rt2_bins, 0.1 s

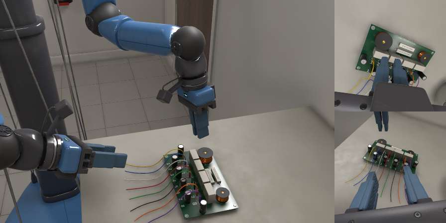R 529 146 1008, -6 88 -47, 92 23 32, 44. L 476 377 964, 21 9 -97, 97 9 22, 10. Camera 1047 53 1502, -75 31 -59, 38 92 0

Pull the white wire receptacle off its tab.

0 127 127 122 139 125 119 135 133 120 123 125 138 119 227
